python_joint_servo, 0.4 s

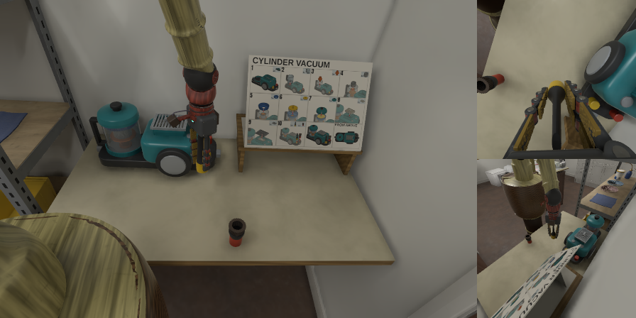R joints 30 27 42 84 -1 27 39, 508 -273 150, -2 0 -100, 92 38 -2, 35. Torso joints 371. Camera -117 -231 703, 73 -18 -65, -18 -98 8
arm.servo_j([0.518, 0.478, 0.731, 1.469, -0.017, 0.473, 0.678])
arm.gripper.move(0.035)
torso.move(0.371)

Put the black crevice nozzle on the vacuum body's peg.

arm.servo_j([0.481, 0.581, 0.628, 1.309, -0.005, 0.632, 1.024])
arm.gripper.move(0.000)
